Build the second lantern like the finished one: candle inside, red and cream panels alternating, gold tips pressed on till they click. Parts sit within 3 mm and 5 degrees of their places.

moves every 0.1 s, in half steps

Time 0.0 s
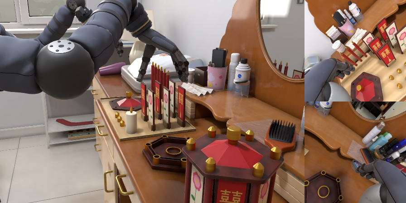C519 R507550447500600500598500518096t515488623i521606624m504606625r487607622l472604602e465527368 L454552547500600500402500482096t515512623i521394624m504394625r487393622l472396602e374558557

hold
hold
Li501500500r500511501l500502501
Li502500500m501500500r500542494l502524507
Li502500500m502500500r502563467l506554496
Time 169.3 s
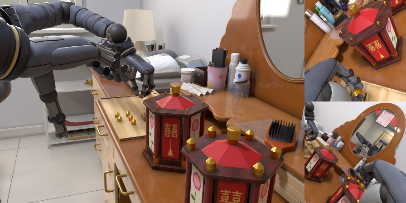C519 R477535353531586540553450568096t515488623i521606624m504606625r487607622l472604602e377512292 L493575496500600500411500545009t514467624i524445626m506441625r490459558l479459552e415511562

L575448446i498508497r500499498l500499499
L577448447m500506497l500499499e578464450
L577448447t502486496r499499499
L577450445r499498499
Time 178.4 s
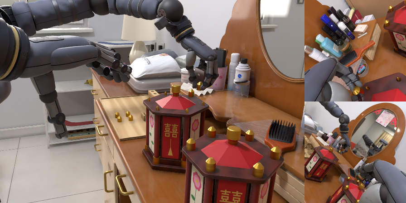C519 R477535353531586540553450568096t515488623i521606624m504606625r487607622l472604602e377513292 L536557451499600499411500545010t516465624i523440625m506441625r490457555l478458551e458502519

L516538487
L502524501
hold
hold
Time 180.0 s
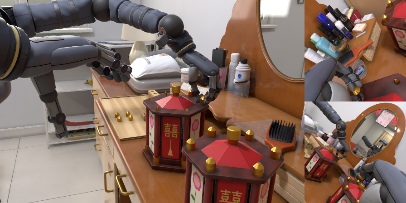C519 R477535353531586540553450568096t515488623i521606624m504606625r487607622l472604602e377513292 L537566450504600498411504545010t516465624i523440625m506441625r490457555l478458551e459506519

hold
hold
Lt500490497i499506498m500505498
L499500502t500497499i500502499m500502499
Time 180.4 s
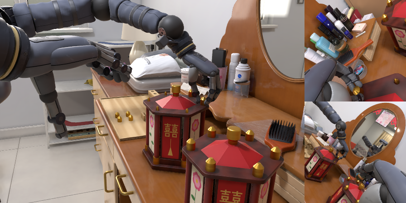C519 R477535353531586540553450568096t515488623i521606624m504606625r487607622l472604602e377513292 L537566450504600498411504545010t516465624i524440625m506441625r490457555l478458551e459506519

L499498502t500501500i500499500m500499500
L500494500t500502500i500498500m500498500
L500474500t500503500i500496500m500497500
L497450503t500504500i500496500m500496500
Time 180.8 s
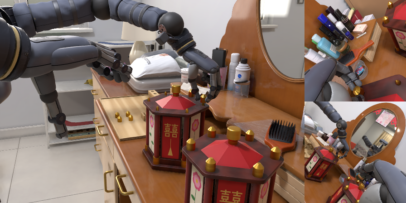C519 R477535353531586540553450568096t515488623i521606624m504606625r487607622l472604602e377513292 L537563450504600498411504545016t515469624i524437625m506438625r490457555l478458551e458505519

L480436520t500509500i500491500m500491500r500502504l501502503
L460436539i500493500l500501503
L442462560r500502507l500501504e455472566
L431496573501500503500r500500504
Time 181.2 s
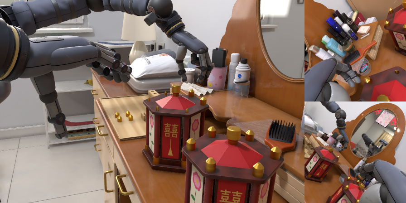C519 R477535353531586540553450568096t515488623i521606624m504606625r487607622l472604602e377513292 L530553457504600498411504545031t515476624i524430625m506430625r490459560l478459554e452499529

L427520578r500500502
L428532576r500500502l501502503
L428538574
L427540573r500500502l501501503e429516566
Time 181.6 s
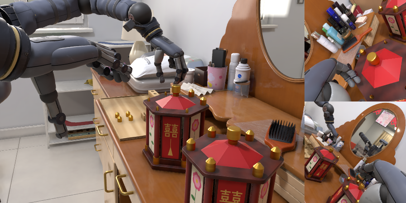C519 R477535353531586540553450568096t515488623i521606624m504606625r487607622l472604602e377513292 L512560476503600498411504545032t515477624i524429625m506430625r490459564l479461558e438502546

L428540574501500503500r500500502e424518562
L429538572
L429538572501500503500r500501501
L428540574
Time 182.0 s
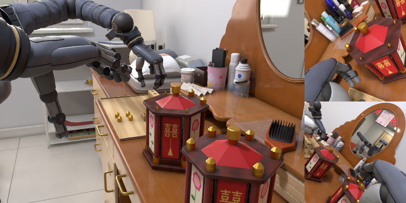C519 R477535353531586540553450568096t515488623i521606624m504606625r487607622l472604602e377513292 L497568492503600499411503545032t515477624i524429625m506430625r490460566l479461559e421507559

L430542575501500503500
L431544573
L432548569
L436554566501500503500
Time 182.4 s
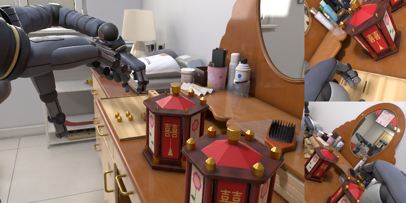C519 R477535353531586540553450568096t515488623i521606624m504606625r487607622l472604602e377513292 L482578507502600499410502545032t515477624i524429625m506430625r490460566l479461559e400515566

L439562563
L445572559
L455580547
L466584535501500503500
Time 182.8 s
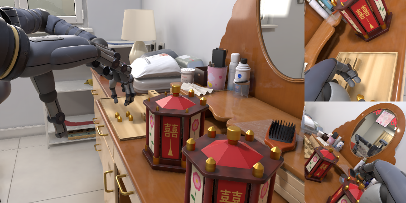C519 R477535353531586540553450568096t515488623i521606624m504606625r487607622l472604602e377513292 L472591518501600500410501545032t515477624i524429625m506430625r490460566l479461559e384521568

L482570521
L492550510
L497526501
hold
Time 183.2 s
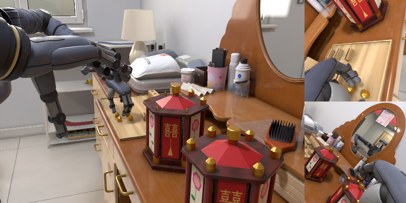C519 R477535353531586540553450568096t515488623i521606624m504606625r487607622l472604602e377513292 L469603521500600500410500545032t515477624i524429625m506430625r490460566l479461559e385522568

hold
hold
hold
hold
L500514500t500498500m500501500
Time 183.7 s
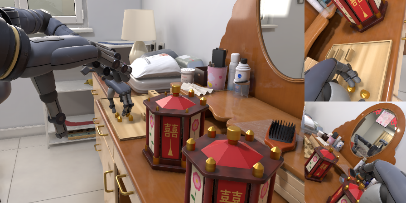C519 R477535353531586540553450568096t515488623i521606624m504606625r487607622l472604602e377513292 L469603520500600500410500545032t515477624i524429625m506430625r490460566l479461559e385522568

L500530500t500493499i500503500m500503499r500500499l500500499
L502534501t500498500i500501500m500501500r500499500l500500501
L502530501t500494499i500503500m500503499r500500499l500500499
L500518500t500501500m500501500r500500501l500500501
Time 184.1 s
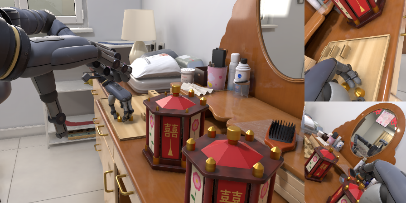C519 R477535353531586540553450568096t515488623i521606624m504606625r487607622l472604602e377513292 L470610520500600500411500545024t515472624i524432625m506432625r490460565l479461559e389522568

Lt500496500m500502500r499500500l500499500
Lt500502501m500500501r500500501l500500501
hold
Lt500498500i500504500m500503500
Lt500495500m500505500
Li500505500m500505500
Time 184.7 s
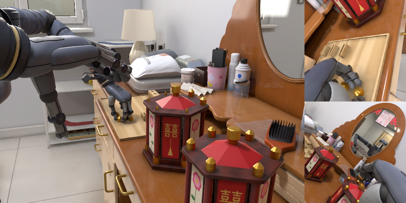C519 R477535353531586540553450568096t515488623i521606624m504606625r487607622l472604602e377513292 L470610520500600500410500545019t515470624i524436625m506435625r490460566l478461560e389522568

Lt500495500i500505500m500505500
Lt500495500i500505500m500505500
Lt500495500i500505500m500505500
Lt500497499i500501499m500501499
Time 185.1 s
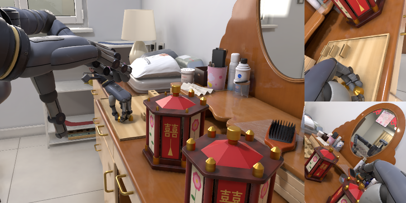C519 R477535353531586540553450568096t515488623i521606624m504606625r487607622l472604602e377513292 L470610520500600500410500545012t515467625i524440626m506440626r490460566l478461560e389522568

Lt500491497i499503499m500503498r500500498l501500498
Lt501486495i498505498m500505497r500500497l501500497
Lt501485495i498507498m500507497r500500497
L500496500i499509497m499508497r500500497l501500497
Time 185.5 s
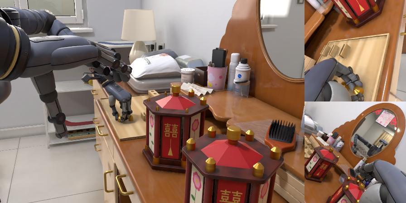C519 R477535353531586540553450568096t515488623i521606624m504606625r487607622l472604602e377513292 L470610521500600500410500545010t515465624i524439626m507440625r490460564l479461557e389522568

L501476496i499509497r500500497
L508452490r500500497l501500497
L522436474m500507497r500500497
L539428457r500500497l500500498
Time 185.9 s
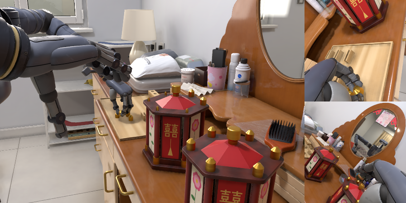C519 R477535353531586540553450568096t515488623i521606624m504606625r487607622l472604602e377513292 L472601518500600500410500544009t515465624i524440625m506441625r490460560l480461554e388522568

L550430444
L556434440498502499500e567480490
L557438438r500499498l500499499e576474485
L555438437e580472480
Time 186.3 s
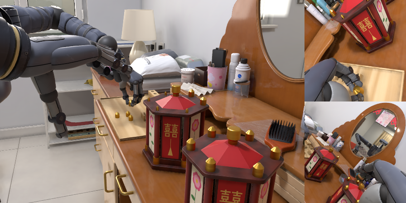C519 R477535353531586540553450568096t515488623i521606624m504606625r487607622l472604602e377512292 L483587505500600499411501545009t515465624i524440625m506441625r491460558l479461553e402518566

L555438437
L557438438r499499499l500499499
L557438438
L555438437
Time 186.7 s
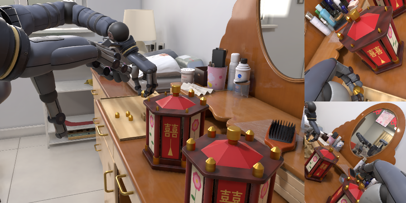C519 R477535353531586540553450568096t515488623i521606624m504606625r487607622l472604602e377513292 L495574492500600500411500545009t515465624i524440625m506441625r490459557l479459551e418512560

L555438437r500498499l500499499
L557442438e568462453
L557452438499500497500
L553466441
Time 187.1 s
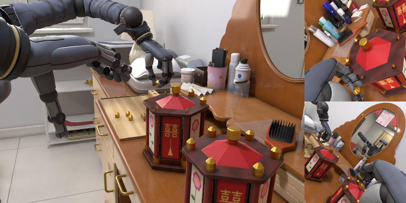C519 R477535353531586540553450568096t515488623i521606624m504606625r487607622l472604602e377513292 L507561478501600499411501545009t515465624i524440625m506441625r490457556l478458551e433504550

L533496461
L514520484
L503520497
hold
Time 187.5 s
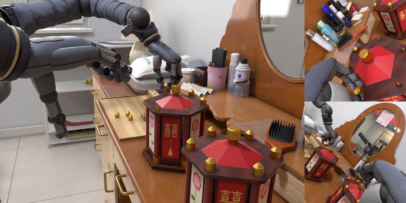C519 R477535353531586540553450568096t515488623i521606624m504606625r487607622l472604602e377513292 L512563473501600499411501545009t515465624i524440625m506441625r490457556l478458551e439505546

hold
hold
hold
L497502503501500498500
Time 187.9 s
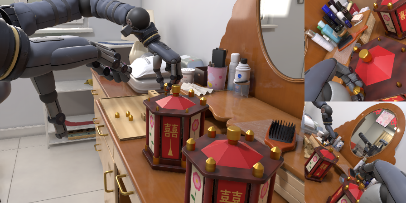C519 R477535353531586540553450568096t515488623i521606624m504606625r487607622l472604602e377513292 L512563472501600499411502545009t515465624i524440625m506441625r490457556l478458551e439505546

L494502504501500496500
L495502502
L500504500
L500508500
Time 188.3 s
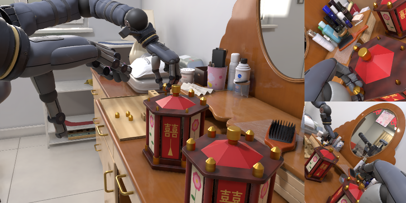C519 R477535353531586540553450568096t515488623i521606624m504606625r487607622l472604602e377513292 L511563473503600500411503545009t515465624i524440625m506441625r490457556l478458551e438505547

L500512500
L500512500
L500512500
L500510500
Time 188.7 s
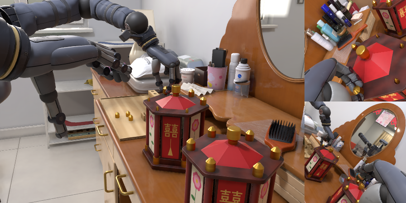C519 R477535353531586540553450568096t515488623i521606624m504606625r487607622l472604602e377513292 L511565473503600500411503545009t515465624i524440625m506441625r490457556l478458551e438506547

L500506500
L500502500
hold
hold
Lt501492497i499505498m500504498
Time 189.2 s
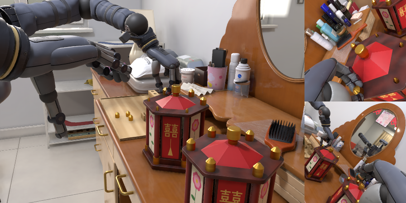C519 R477535353531586540553450568096t515488623i521606624m504606625r487607622l472604602e377513292 L511567473503600500411503545009t515465624i524440625m506441625r490457556l478458551e438507547

L500498500t500499500i500501500m500501500
Lt500501500i500499500m500499500
L500494500t500502500i500497500m500497500
L500476500t500503500i500496500m500496500e496484501
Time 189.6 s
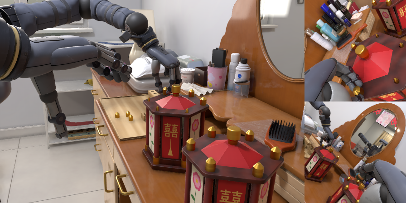C519 R477535353531586540553450568096t515488623i521606624m504606625r487607622l472604602e377513292 L511566473503600500411503545014t515468625i524438625m506439625r490457556l478458551e438506547

L496456505t500506500i500494500m500494500r500501501l500501501e490476503
L484458526t500509500i500492500m500491500r500501502l501503503e472484519
L470474549r500502506l500501504e453496536
L459508566i499496500r500501504l500501503
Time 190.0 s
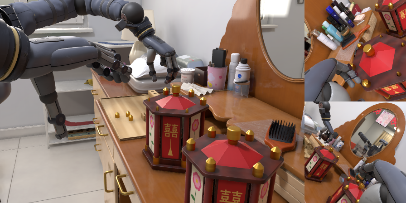C519 R477535353531586540553450568096t515488623i521606624m504606625r487607622l472604602e377513292 L508559478503600500411503545030t515475625i524431625m506430625r490459558l478461553e432503550

L456538573499500502500l501500506
L456560573r500502503
L457564572r500502503
L456564569501500503500r500501503
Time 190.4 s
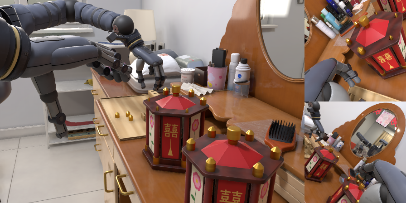C519 R477535353531586540553450568096t515488623i521606624m504606625r487607622l472604602e377513292 L498571496502600499411502545033t515477624i523429625m506429625r490461563l479461559e418511560

L456562569l500500501
L458562570r500499502
L458564570
L458564568501500503500
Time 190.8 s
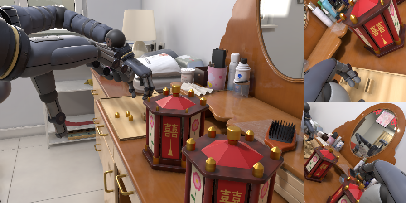C519 R477535353531586540553450568096t515488623i521606624m504606625r487607622l472604602e377513292 L490583509502600500411502545033t515477624i523429625m506429625r490460565l479461560e404517566

L458566568
L463566561
L468568552
L479558535
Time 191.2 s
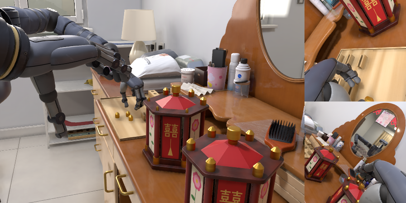C519 R477535353531586540553450568096t515488623i521606624m504606625r487607622l472604602e377513292 L481599523501600500411500545033t515477624i523429625m506429625r490460566l479461560e394521567

L489542517
L496522505
hold
hold
hold
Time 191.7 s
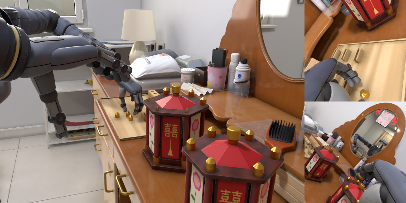C519 R477535353531586540553450568096t515488623i521606624m504606625r487607622l472604602e377513292 L480603524500600500411500545033t515477624i523429625m506429625r490460566l479461560e394522568

hold
hold
hold
L502498501
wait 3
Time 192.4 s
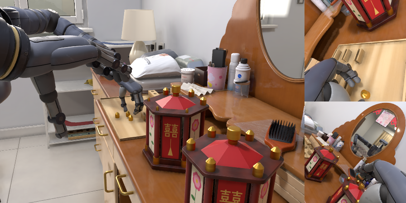C519 R477535353531586540553450568096t515488623i521606624m504606625r487607622l472604602e377513292 L480603524500600500411500545033t515477624i523429625m506429625r490460566l479461560e394522567

L500516500t500495500i500505500m500505500e513494500
L500530500499500502500
L500534500t500495500i500505500m500505500
L498530499t500495500i500505500m500505500
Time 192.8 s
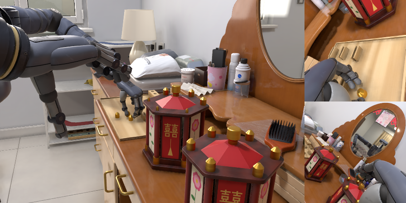C519 R477535353531586540553450568096t515488623i521606624m504606625r487607622l472604602e377512292 L480608524500600500411500545023t515472624i523434625m506434625r490460566l479461560e397521567

L498516499t500495500i500505500m500505500
Lt500496500i500505500m500505500
L500500500t500495500i500505500m500505500
Lt500495500i500505500m500505500
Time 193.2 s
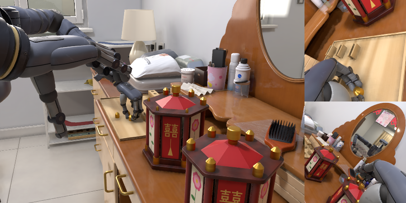C519 R477535353531586540553450568096t515488623i521606624m504606625r487607622l472604602e377512292 L480610524500600500411500545013t515468625i524440626m506440626r490460566l479461560e398522567

Lt500499500i500501500m500501500
L500496500t501494498i500503499m500502499l500500499
L501474498t501488496i499505498m500505497r500500497l500500497
L504448495t501484494i499507497m500507496l501500497
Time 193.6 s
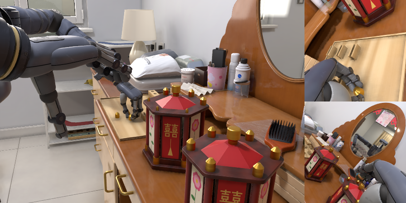C519 R477535353531586540553450568096t515488623i521606624m504606625r487607622l472604602e377512292 L480609524500600500411500545011t515467625i524441626m506440626r490460566l479461559e397521567

L509424482t501486495r500500497
L516410468t501486495i498508497m500508497r500500497l501499498
L524408451l500500498
L531416439500500500500r500500497l500500498
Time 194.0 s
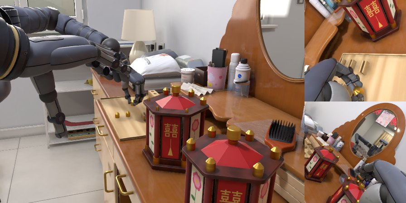C519 R477535353531586540553450568096t515488623i521606624m504606625r487607622l472604602e377512292 L483590517500600500411500545009t515466624i524441625m506441625r490460561l479460555e396519567

L536424430r500500497l500500498e550476491
L537430426e566470483
L539436423r500499498l500499498e569466480
L540440419498500499500
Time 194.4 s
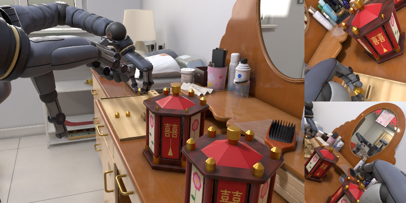C519 R477535353531586540553450568096t515488623i521606624m504606625r487607622l472604602e377513292 L491574502500600500411500545009t515466624i524441625m506441625r491460558l479460553e409513564

L542444415
L542448415r499499499l500499498
L543448416
L542446415e575460446
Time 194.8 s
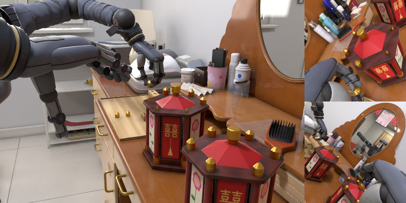C519 R477535353531586540553450568096t515488623i521606624m504606625r487607622l472604602e377513292 L499564486500600499411500545009t515466624i524441625m506441625r490459557l478459551e426507556

L542446415r500499499e570458442
L542448415499500497500e565464438
L542454413e563468433
L545456412
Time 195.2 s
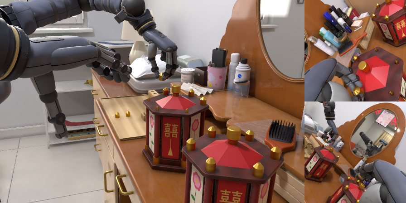C519 R477535353531586540553450568096t515488623i521606624m504606625r487607622l472604602e377513292 L509552465501600499411501545009t515466624i524441625m506441625r490458556l478458551e440498542

L545464410
L546474408
L546496408
L543520411e550504414
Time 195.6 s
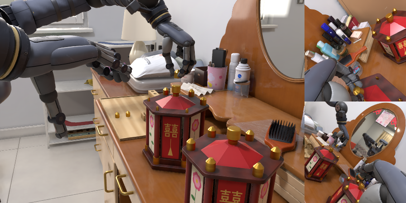C519 R477535353531586540553450568096t515488623i521606624m504606625r487607622l472604602e377513292 L519547445500600499411501545009t515466624i524441625m506441625r490458556l478458551e453496525

L533550433e538518435
L521572459e528530459
L511570483e515530482
L503550497
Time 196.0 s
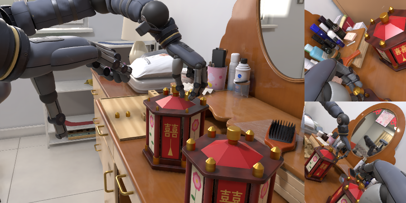C519 R477535353531586540553450568096t515488623i521606624m504606625r487607622l472604602e377513292 L524559434501600499411501545009t515466624i524441625m506441625r490458556l478458551e459500514

L499526502
hold
hold
hold
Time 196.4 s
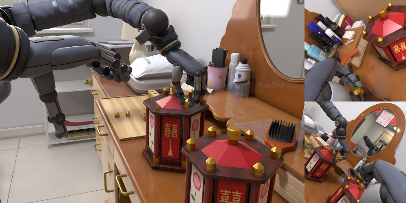C519 R477535353531586540553450568096t515488623i521606624m504606625r487607622l472604602e377513292 L524563435501600499411501545009t515466624i524441625m506441625r490458556l478458551e460502514

hold
hold
L499500502
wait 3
L500500500501500498500
L497500501500500494500
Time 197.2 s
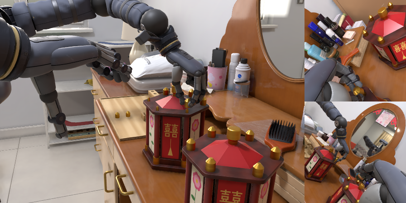C519 R477535353531586540553450568096t515488623i521606624m504606625r487607622l472604602e377513292 L524563435502600499411502545009t515466624i524441625m506441625r490458556l478458551e460502514

L496502501500500494500
L497506501
L500510500501500498500
L500512500
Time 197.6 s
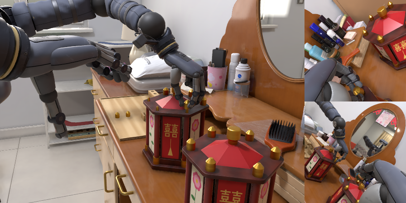C519 R477535353531586540553450568096t515488623i521606624m504606625r487607622l472604602e377513292 L524564435505600499411505545009t515466624i524441625m506441625r490458556l478458551e459502515

L500512500
L500512500
L500512500
hold
